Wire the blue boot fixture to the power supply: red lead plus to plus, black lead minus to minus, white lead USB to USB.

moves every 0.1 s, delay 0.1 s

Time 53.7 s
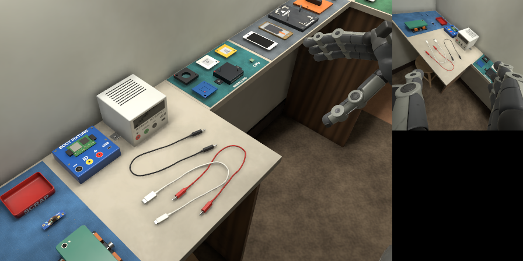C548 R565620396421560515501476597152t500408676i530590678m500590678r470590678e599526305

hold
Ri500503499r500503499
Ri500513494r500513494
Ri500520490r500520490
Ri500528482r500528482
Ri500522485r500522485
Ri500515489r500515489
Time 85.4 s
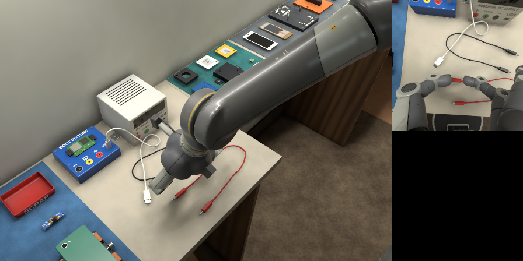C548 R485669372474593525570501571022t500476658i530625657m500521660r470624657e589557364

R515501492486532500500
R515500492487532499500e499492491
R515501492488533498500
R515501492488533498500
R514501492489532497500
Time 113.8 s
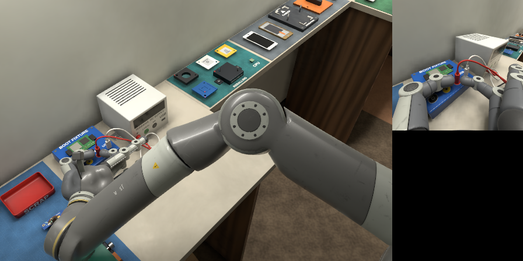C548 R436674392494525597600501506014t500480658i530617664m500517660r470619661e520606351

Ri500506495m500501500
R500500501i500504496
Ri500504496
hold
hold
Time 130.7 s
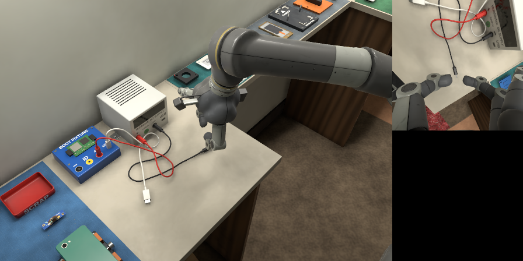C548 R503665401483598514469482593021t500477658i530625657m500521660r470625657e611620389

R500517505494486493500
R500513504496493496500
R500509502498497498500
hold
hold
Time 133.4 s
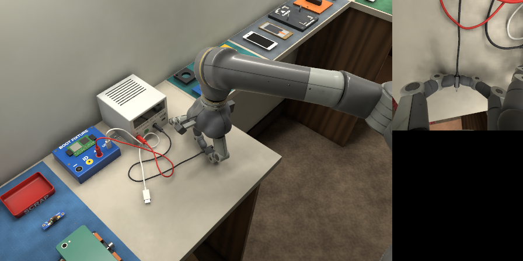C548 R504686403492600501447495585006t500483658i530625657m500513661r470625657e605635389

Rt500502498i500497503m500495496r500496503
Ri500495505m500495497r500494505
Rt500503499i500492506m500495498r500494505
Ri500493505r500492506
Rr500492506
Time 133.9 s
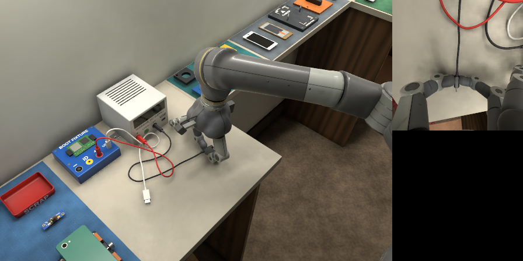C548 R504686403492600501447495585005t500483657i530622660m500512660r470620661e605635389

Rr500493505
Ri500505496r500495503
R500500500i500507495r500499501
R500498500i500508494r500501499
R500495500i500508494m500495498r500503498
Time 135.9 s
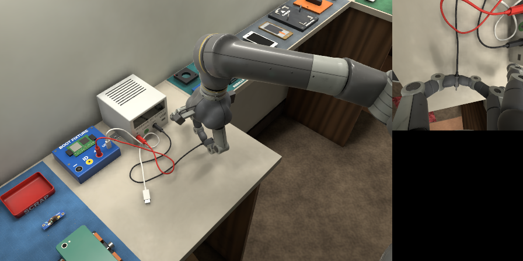C548 R503676403492600504450493586002t500485658i530612667m500510661r470609669e605627389

R484484484510518504500t500508496i500492505m500487492r500493504e492477501
R478481481512523506500t500507496i500492505m500488493r500493504e485471500
R473480481513527509500i500492505m500489493r500493504e479466499
R469481482512528511500t500506497i500493503m500490494r500494503e473463497
R467484482510527512500e468466495
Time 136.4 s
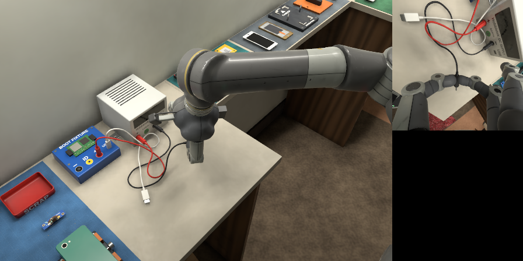C548 R491667394488595528491470595002t500485658i530602673m500510661r470598675e599613390

R465487484509527514500i500496502r500497501e465471493
R463488486509528515500t500505497i500497502m500491495e461471490
R462490487509527516500e457473487
R460492489510526517500e454477484
R459494490511525519500i500499500e451481480
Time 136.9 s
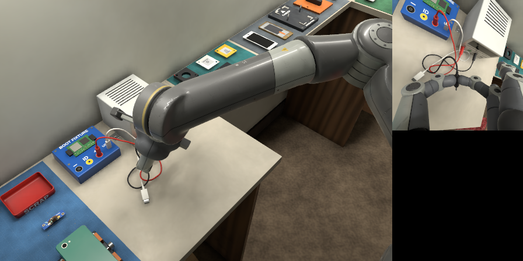C548 R471660387485584552547460579002t500485658i530596676m500510661r470594676e578596385

R458496491511524520500e450485477
R458498493513522520500e448491474
R457500494514521520500e445497470
R457504495516519521500e444505467
R457505497518517521500e446513465
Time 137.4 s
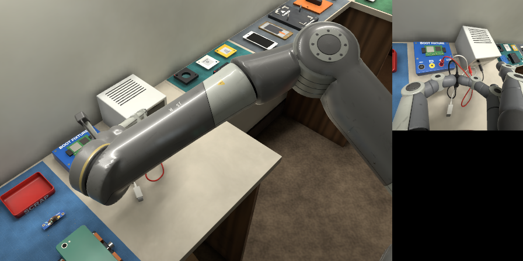C548 R448658384485563577587472540002t500485658i530595676m500510661r470594676e548589371

R459508499519514521500e448522464
R461512501518512520500e453529464
R468514502515508516500e462533470
R477516503512505512500
R488515505507502507500
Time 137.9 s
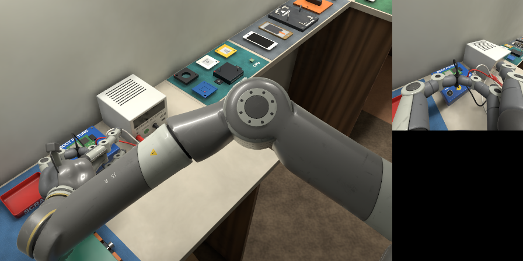C548 R427663384489531595599497512002t500485658i530595676m500510661r470594676e522601352

R495514504503500503500
R499510503501500501500
R501507502
hold
R501501501
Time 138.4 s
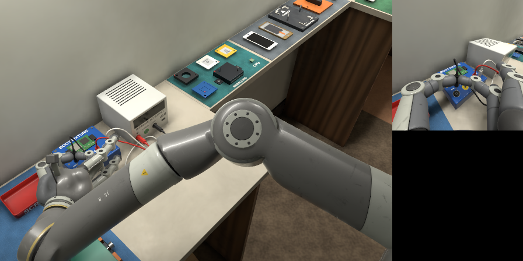C548 R425668385489526596599501511002t500485658i530595676m500510661r470594676e517608348

hold
hold
R500502500
R501504500499500499500
R501505499
R501504499
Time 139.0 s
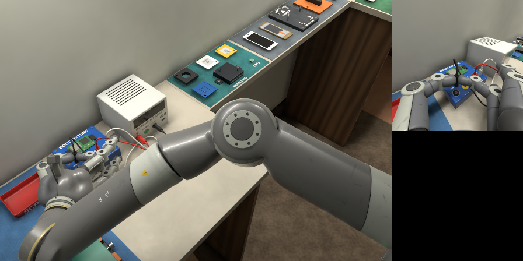C548 R425669386489526596599500511002t500485658i530595676m500510661r470594676e517609348

R500504499
R500504499
R500503499
hold
hold
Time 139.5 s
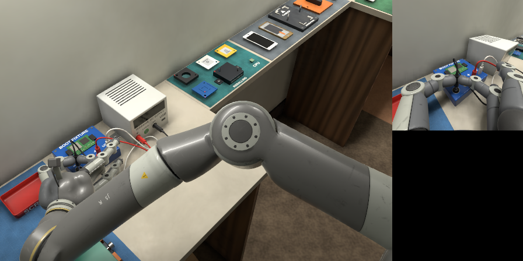C548 R425671385489526596599500511002t500485658i530595676m500510661r470594676e517610348

R501502499499500500500
R501502497498500499500
R501501495497500499500
R500500494
R500500495498500500500
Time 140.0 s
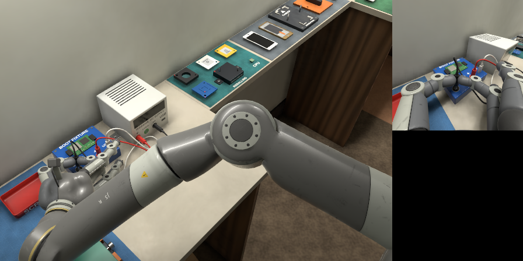C548 R425671384490529595599500511003t500484658i530595676m500510661r470594676e517609348

R500500496
R501500497
hold
hold
hold
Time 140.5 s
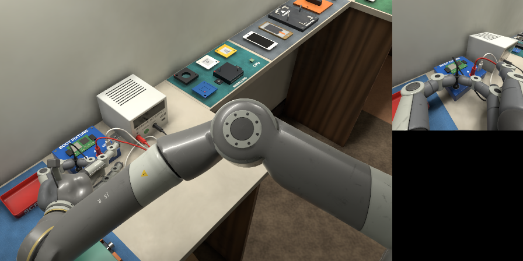C548 R425671383490530595599500511003t500484659i530595676m500511661r470594676e517608348

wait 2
Rt500511494i500504498m500484489r500505498
R500501498t500517489i500506497m500474481r500506497
R500502498t500521486i500503498m500469475r500503498
R500504499i500499500r500499500
R500506498i500497502m500468475r500497502
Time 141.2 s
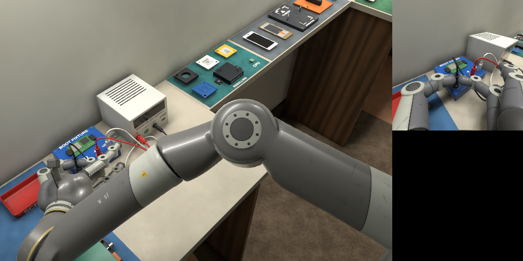C548 R425671383490530595599500511003t500484659i530599674m500511661r470599674e517609348

R500508498i500497502
R500508498t500521485r500498501
R500509498
R500510497
R500511497498499499500
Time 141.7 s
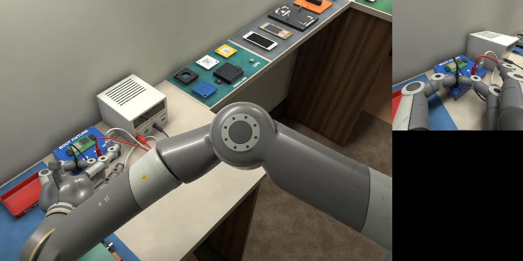C548 R425673383490529595599500511002t500485659i530596676m500510661r470595676e516610347

R500511497
Re500507502
hold
R501505497
R501503497
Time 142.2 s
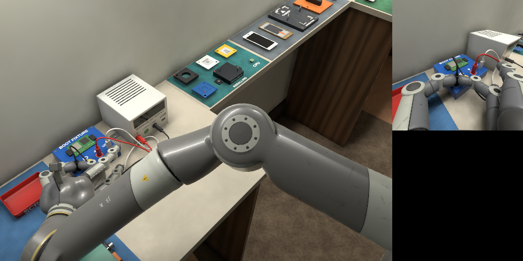C548 R425674383489530595599500511002t500485659i530596676m500510661r470595676e517611348

R500500497
R500498497499500500500t500516489i500499500m500475482r500499500
Rt500506497m500491495r500499500
Rt500499500i500501500m500501500r500501500
R500498498t500498500i500501500m500502500r500501500
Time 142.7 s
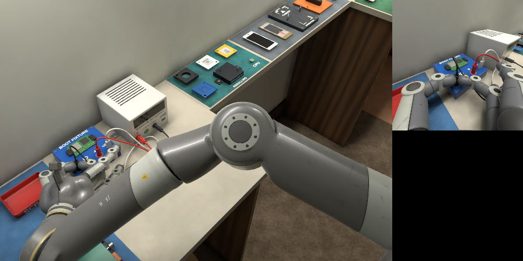C548 R425674383489531595599500511002t500484659i530595676m500510661r470594676e517611348

Rt500496499m500503499
Rt500495499m500504499
Rt500493499i500514492m500509499r500514493
Rt500496499i500520488m500507499r500520489
Ri500522486r500523486
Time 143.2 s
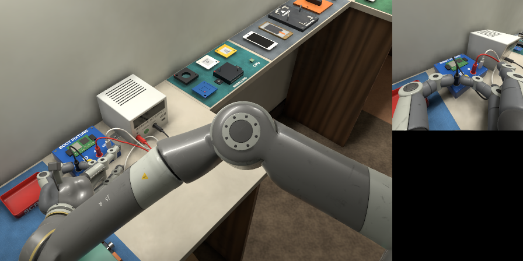C548 R425674382489531594599500511012t500480658i530598675m500515661r470598675e517610348

Ri500516489
Ri500510492r500510492
Ri500506495r500506495
Ri500503497r500504496
Rt500501500i500504496
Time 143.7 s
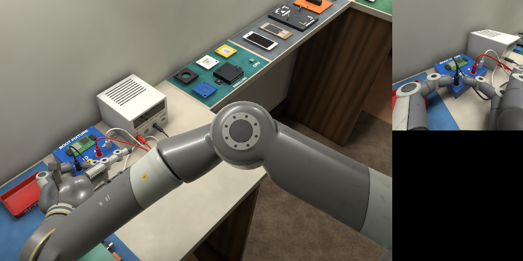C548 R425674382489531594599500511019t500477658i530621660m500520660r470622659e517610348

Rr500502498
Ri500504496r500505496
Rr500505496
R501500499t500499500r500503497
R501499497
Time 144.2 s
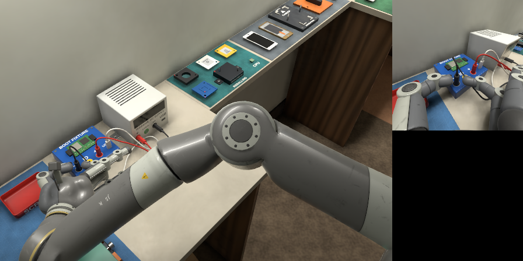C548 R425674382489531594599500511018t500478658i530621660m500520660r470624657e517610348

R501497495
R502496490499499498500r500503497
R504495487497498495500
R506494488495496490500
R509494491492493485500
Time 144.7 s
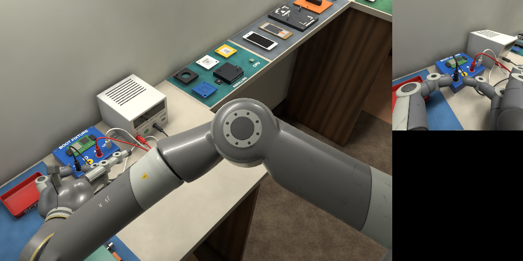C548 R426672378489533594599497513019t500477658i530621660m500520660r470622659e517608348

R511495495489489480500e519487521
R512495498487486476500e523489525
R514497501487484475500e526490526
R514496501487481476500e526492525
R514496500488479476500e526496524
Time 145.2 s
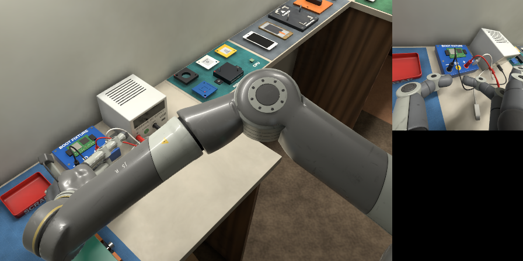C548 R432670375486556582586465538019t500477658i530621660m500520660r470622659e527601358

R514496500490478477500e524498521
R514497500491477478500e522501519
R514497500492476479500e522503518
R514497500493474479500e521506517
R514497501494473480500e520509516
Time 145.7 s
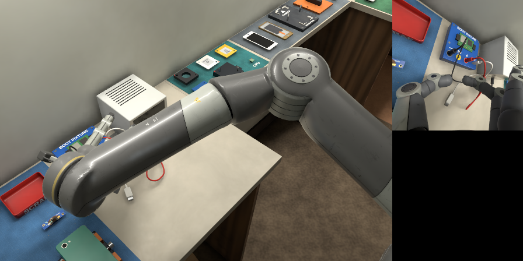C548 R440669375484576563541447574019t500477658i530621660m500520660r470622659e541600370

R514497500494473481500e519508514
R514497500495473482500e517508512
R514497500496472483500e516509511
R514498500496471484500e515510510
R514498500496471484500e514511509
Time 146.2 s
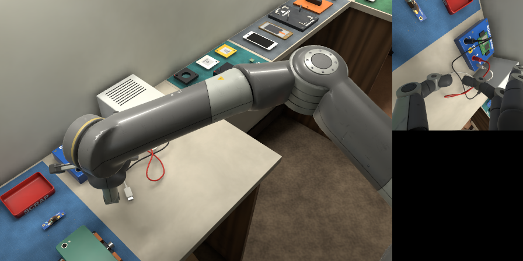C548 R448667374484587546478451585019t500477658i530621660m500520660r470622659e551604377

R514498500496471485500e512512508
R514497500495471486500e511512507
R514497500495470487500e510511506
R514497500495469488500e508512505
R514498500494470488500e509515505
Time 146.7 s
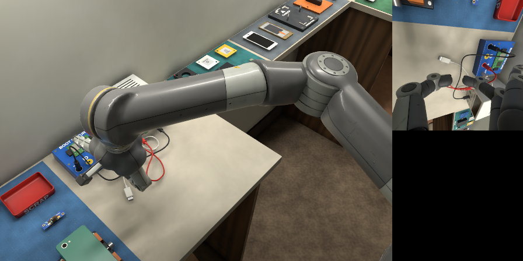C548 R456666374487595530425471559019t500477658i530621660m500520660r470622659e558611382

R513498501493470489500
R513498501492470491500
R513499500491470492500e507515503
R512499500491472494500e503515503
R509503500492477495500e503515501
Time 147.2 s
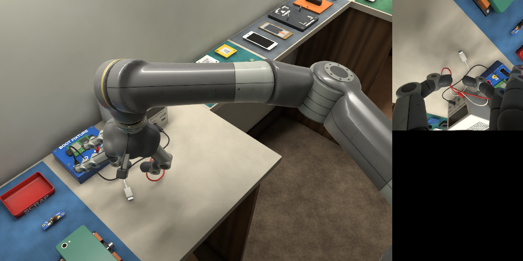C548 R463665373493599511401492509019t500477658i530621660m500520660r470622659e562619384

R506504500494484497500
R504506500497491498500
R502505500499496499500
hold
hold
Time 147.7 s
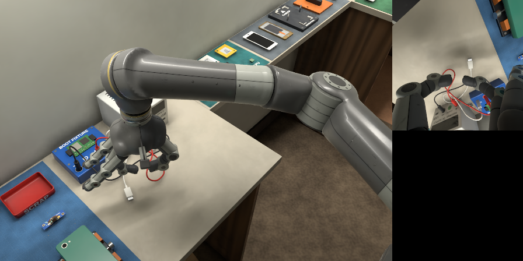C548 R466667373497600500402497482019t500477658i530621660m500520660r470622659e563625384

hold
R497503501500499500500
R493508501500497500500
R488513501500494500500
R483517501500492500500
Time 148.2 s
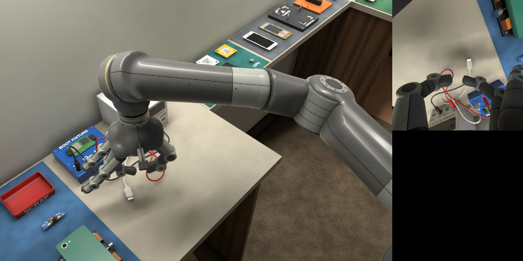C548 R464669373497600499402497478019t500477658i530621660m500520660r470622659e562626384

R481520502500491500500
R481522502500491500500e482523489
R484521502500492501500
R488520502501494501500
R493517501
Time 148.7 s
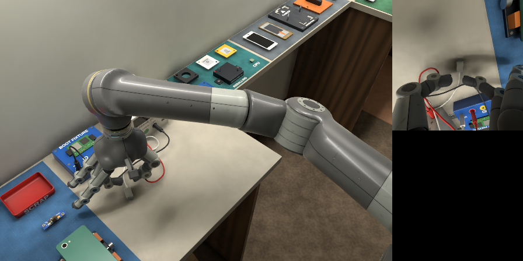C548 R456680374497600498407497464019t500477658i530621660m500520660r470622659e553636379

R497513500500499500500
R499508500
R500504500
hold
hold
